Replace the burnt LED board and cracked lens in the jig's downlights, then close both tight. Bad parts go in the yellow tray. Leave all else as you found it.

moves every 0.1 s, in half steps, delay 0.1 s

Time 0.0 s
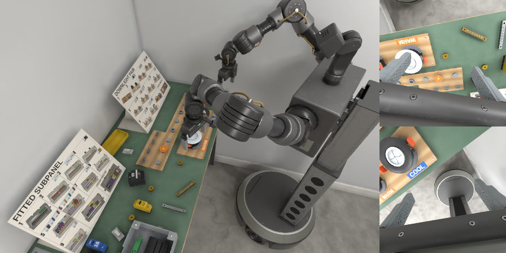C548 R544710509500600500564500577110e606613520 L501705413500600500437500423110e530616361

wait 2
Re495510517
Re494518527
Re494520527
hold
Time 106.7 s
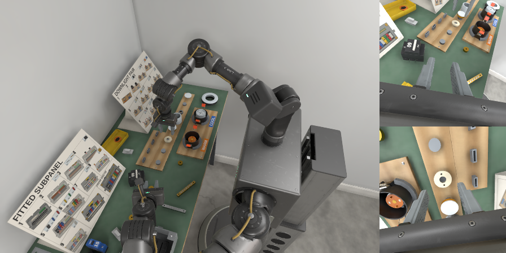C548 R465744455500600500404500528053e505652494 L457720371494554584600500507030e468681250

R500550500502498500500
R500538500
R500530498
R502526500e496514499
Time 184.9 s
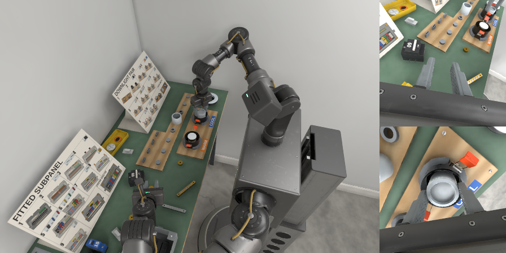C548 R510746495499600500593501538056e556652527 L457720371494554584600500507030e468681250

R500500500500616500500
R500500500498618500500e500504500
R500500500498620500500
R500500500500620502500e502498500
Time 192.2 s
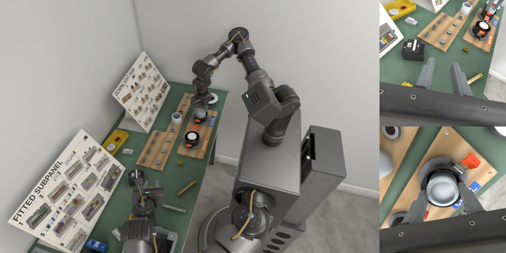C548 R510746495499600500583501556056e556653527 L457720371494554584600500507030e468681250

R500500500500500500490
R500500500500526500490
R500500500500570500500e496494497
R500500500500604500500
R500500500500616500500
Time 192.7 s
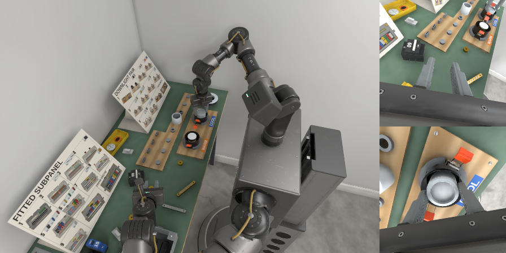C548 R510746495499600500598501518056e556652527 L457719371494554584600500507030e468681250

R500500500500618500500e498504500
R500500500498620500500
R500500500498620500500e502498500
R500500500500620500500
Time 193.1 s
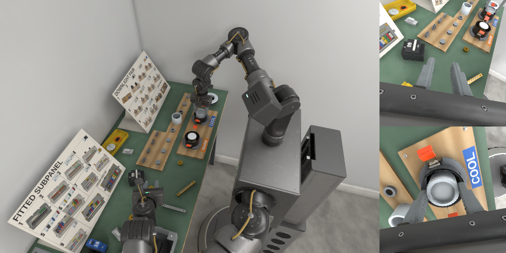C548 R510746495500600500580500440056e556653527 L457720371494554584600500507030e468681250

R500500500500620500500
R500500500500618500500e502504502
R500500500500618502500
R500500500500618502500e502498500
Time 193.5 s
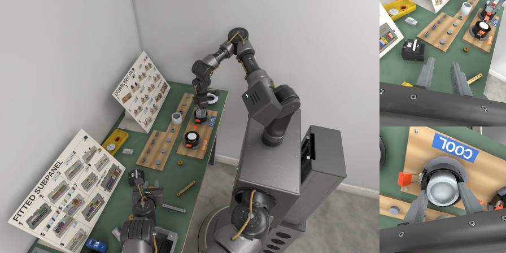C548 R510746495500600500509500400056e556653527 L457720371494554584600500507030e468681250

R500500500500620500500
R500500500498618500500
R500500500498620500500e502502500
R500500500500620502500
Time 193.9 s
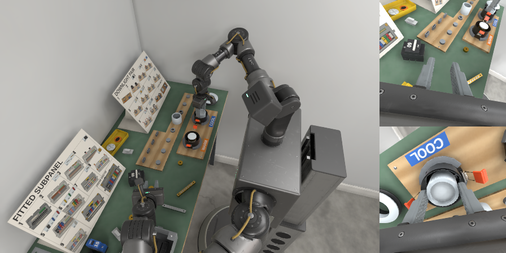C548 R510746495500600500432500427056e556653527 L457720371494554584600500507030e468681250

R500500500500618500500
R500500500500618500500e500500500
R500500500500620500500
R500500500500618500500
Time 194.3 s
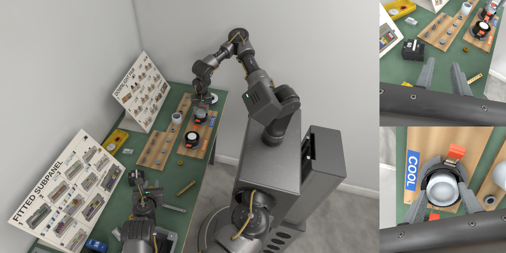C548 R510746495500600500400500501056e556653527 L457720371494554584600500507030e468681250

R500500500500620500500e498502500
R500500500500620502500
R500500500500618502500e500496498
R500500500500620500500
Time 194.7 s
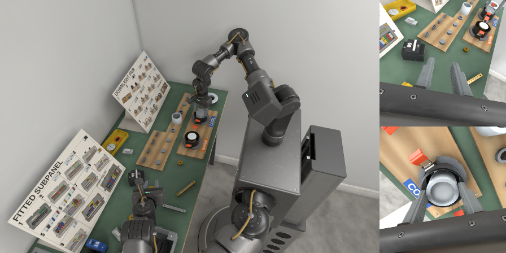C548 R510746495499600500434499575056e556654527 L457720371494554584600500507030e468681250

R498500500500618500500
R498500500500618500500
R500500500500618502500e502502500
R500500502500620502500
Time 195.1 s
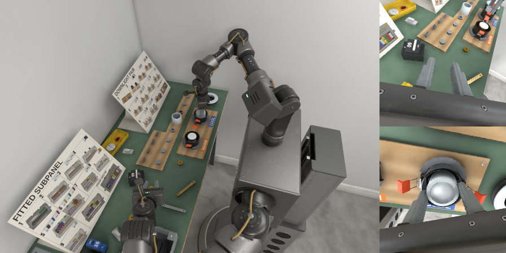C548 R510746495500600500511500599056e556654527 L457720371494554584600500507030e468681250

R500500502500594500500
R500500500500550500500
hold
hold
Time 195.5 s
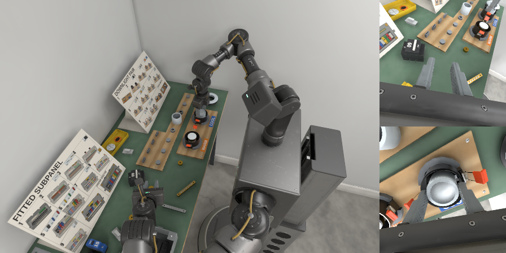C548 R510746495500600500551500586056e556655528 L457720371494554584600500507030e468681250

R500500500500500500500
R500500500500500500510
R500500500500500500508
hold
hold
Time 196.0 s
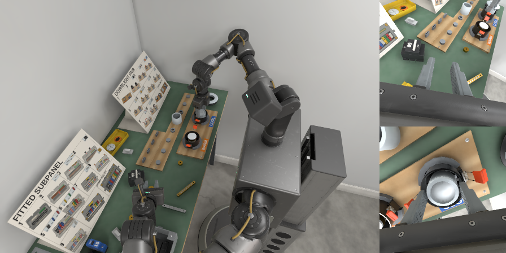C548 R510746495500600500551500586064e556655528 L457720371494554584600500507030e468681250

R500500500500492500500
R500500500500454500500e498494498
R500500500500412500500
R500498500500386500500
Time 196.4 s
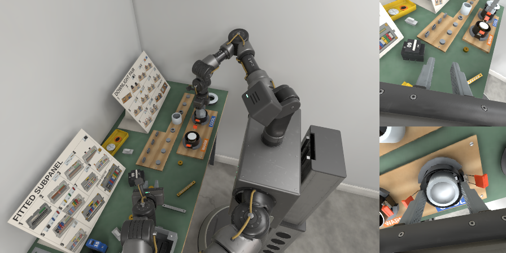C548 R510746495500600500523500597064e556654528 L457720371494554584600500507030e468681250

R500498500500382500500e502494500
R500500500502382500500
R500500500502380500500
R500500500502380500500
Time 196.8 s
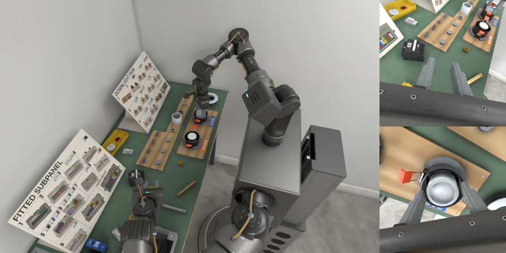C548 R510746495499600500444499583064e556654527 L457720371494554584600500507030e468681250

R500500500500380500500e502498500
R500500500500380500500
R500498500500382500500
R500500500502382500500e496496497
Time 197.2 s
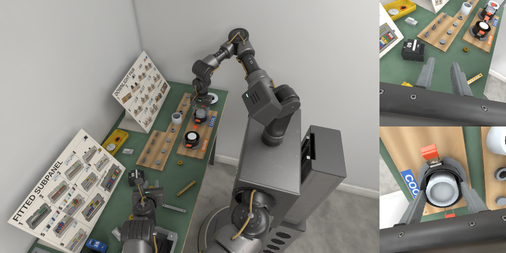C548 R510746495499600500401499514064e556654528 L457720371494554584600500507030e468681250

R500500500502380500500
R500500500502382500500
R502500500500382500500e500498498
R502500500500382500500
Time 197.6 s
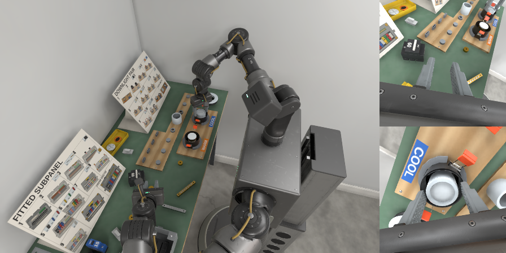C548 R510746495499600500424500435064e556653527 L457720371494554584600500507030e468681250

R500498500500382500500
R500498500500382500500e498496498
R500500500502382500500
R500500500502382500500
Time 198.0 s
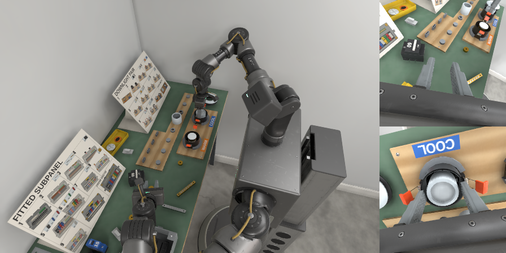C548 R510746495500600500496500400064e556653527 L457720371494554584600500507030e468681250

R500500500500380500500
R500498500500382500500e500496498
R500500500500380500500
R500498500500380500500
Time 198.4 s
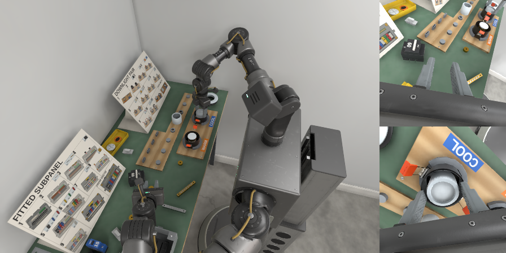C548 R510746495499600500571501430064e556652527 L457720371494554584600500507030e468681250

R500500500500380500500e502494500
R500500500502382500500
R500500500502382500500
R502500500500380500500
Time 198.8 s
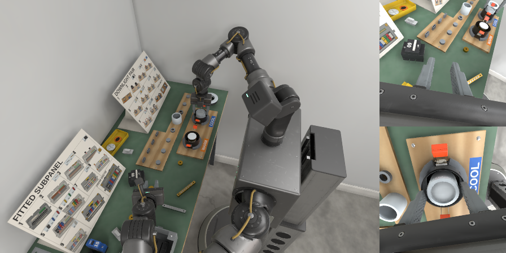C548 R510746495499600501600501505064e556652527 L457720371494554584600500507030e468681250

R500500500500388500500e502500500
R500500500500426500500
hold
hold
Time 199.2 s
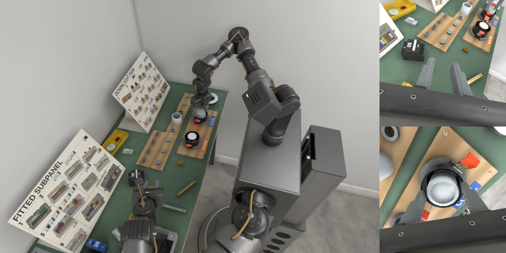C548 R510746495499600500583501556064e556652527 L457720371494554584600500507030e468681250

hold
R502500500500500500460
R502500500500500500460
R500500500500500500460
R500500500500500500490
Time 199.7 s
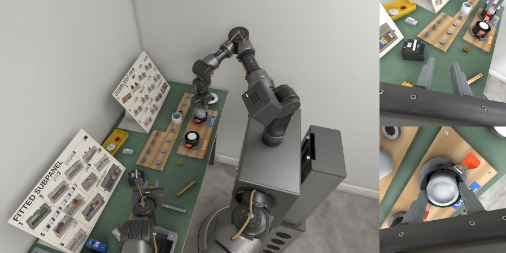C548 R510746495499600500583501556056e556652527 L457720371494554584600500507030e468681250

R500500500500524500490
R500500500500566500490
R500500500500600500500e498498500
R500500500500612500500
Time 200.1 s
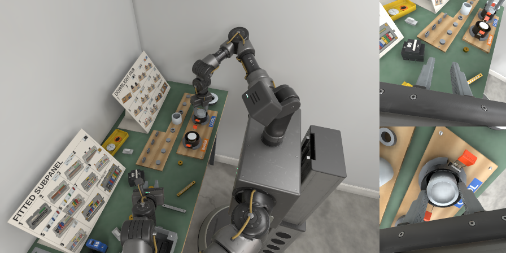C548 R510746495499600500595500530056e556652527 L457720371494554584600500507030e468681250

R500500500500614500500
R500500500500614500500e500498500
R500500500498614502500
R500500500500612502500
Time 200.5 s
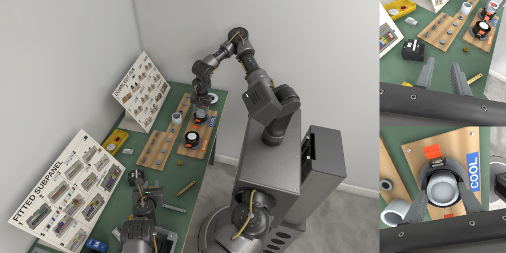C548 R510746495500600500588500453056e556652527 L457720371494554584600500507030e468681250

R500500500500614500500e498502500
R500500500500614500500
R500500500500614500500
R500500500500614500500e500498500
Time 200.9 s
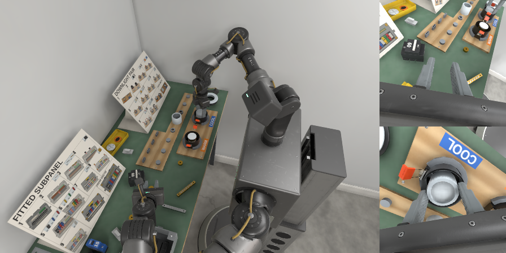C548 R510746495500600500528500404056e556653527 L457720371494554584600500507030e468681250

R500500500500612502500
R500500500500614502500
R500500500500612500500e502502502
R500500500498612500500
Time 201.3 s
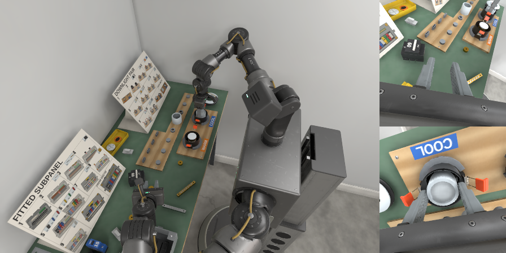C548 R510746495499600500451500413056e556653527 L457720371494554584600500507030e468681250

R500500500500614500500e500498500
R500500500500614500500
R500500500500614500500
R500500500500614502500e502500500
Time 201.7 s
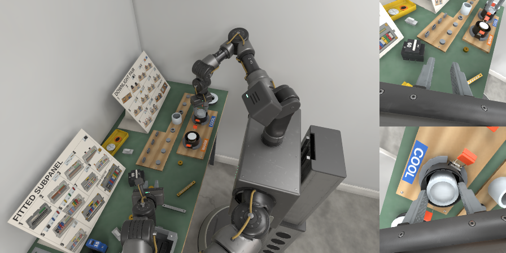C548 R510746495500600500403500474056e556654527 L457720371494554584600500507030e468681250

R500500500500612502500
R500500500500612500500
R498500500498612500500e498500500
R498500500498614500500
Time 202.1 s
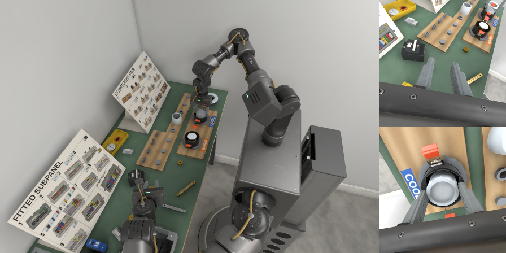C548 R510746495500600500414500550056e556654527 L457720371494554584600500507030e468681250

R500500500500592500500
R500500500500550500500
R500500500500520500500
hold
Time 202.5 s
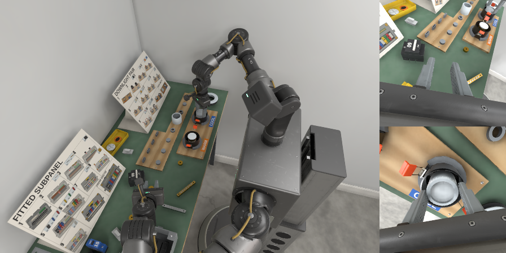C548 R510746495500600500447500585056e556654528 L457720371494554584600500507030e468681250

hold
R500500500500504500514
hold
hold
hold
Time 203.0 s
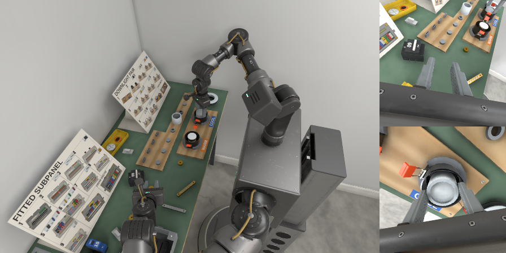C548 R510746495500600500448500586067e556654528 L457720371494554584600500507030e468681250

R500496500
R498478500500490500500
R490460498500478500500
R470456497500468500500
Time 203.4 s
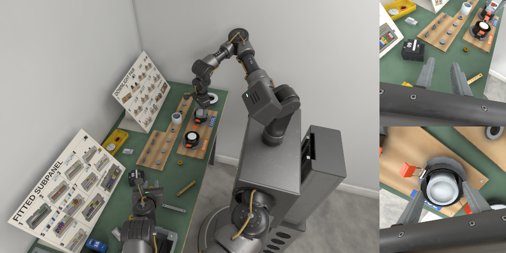C548 R510743495500600500445500584070e556652527 L457720371494554584600500507030e468681250

R446464496500464500500e461466480
R424480494500462500500e440470472
R410492492500462500503e426478468
R416498491500462500500e430488469
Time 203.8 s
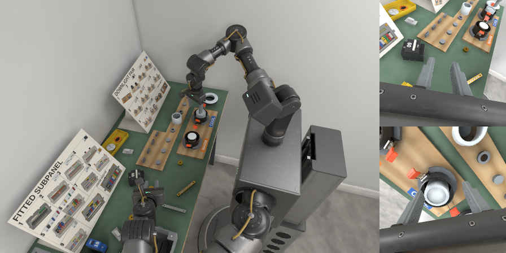C548 R498737494500600500426500567070e545647522 L457720371494554584600500507030e468681250

R428498493500462502500e440490470
R438500494500462502500
R440500497502462502500
R444500497502464500500
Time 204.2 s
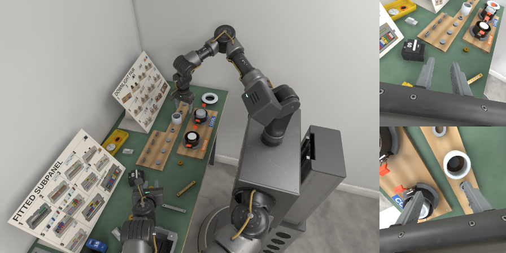C548 R483737493500600500411500545073e534645516 L457719371494554584600500507030e468681250

R452500497500470500500
R470500497500482500500
hold
R500498500
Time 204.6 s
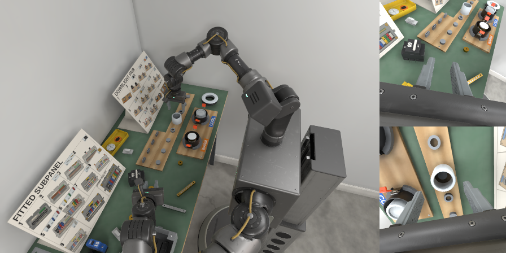C548 R475737492500600500404500528073e528645513 L457720371494554584600500507030e468681250

hold
hold
hold
R500524500
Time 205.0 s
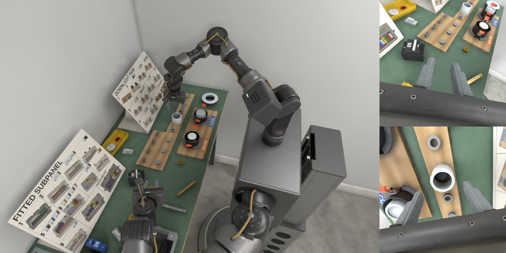C548 R475737492500600500404500528073e528645513 L457720371494554584600500507030e468681250

R502544500
R502552500
R500544502e495540509
R500538500
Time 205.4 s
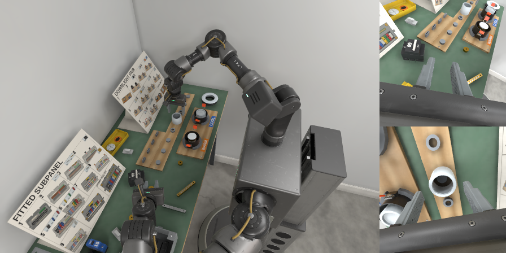C548 R475745492500600500404500528073e527651514 L457720371494554584600500507030e468681250

R502532500
R500518500
hold
hold
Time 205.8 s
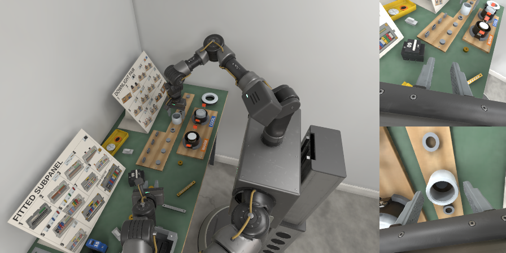C548 R475750493500600500404500528073e526655514 L457720371494554584600500507030e468681250

R502498500500500500460
R502498500500500500460
R500500500500500500460
hold
R500500500500500500460
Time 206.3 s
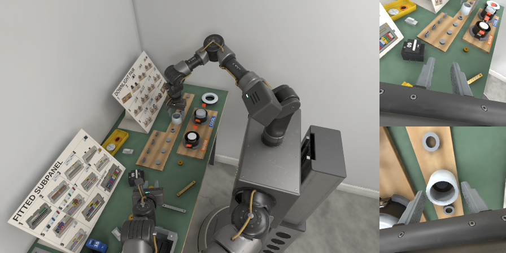C548 R475750493500600500404500528056e526655514 L457720371494554584600500507030e468681250

R500500500500500500490
R500500500500500500490
R500500500500500500490
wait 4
R500484500500494500500
R500466500500484500500
R500440498500468500500
